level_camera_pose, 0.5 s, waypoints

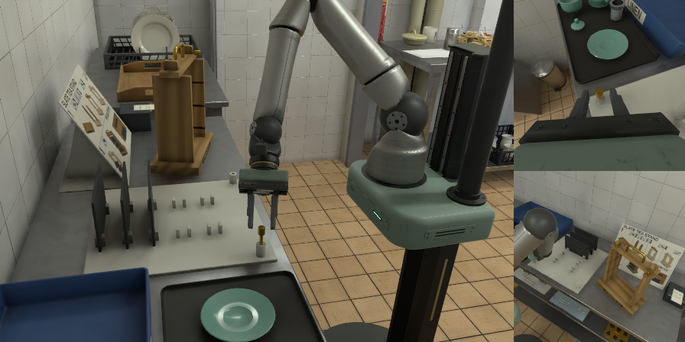R 24 560 864, -3 69 -72, -100 0 4, 38. Base. Camera 650, 1 45 89, 100 -2 0
R506640466497569428400500504038 B500500500

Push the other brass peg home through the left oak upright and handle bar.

R506642465497569428400500504038
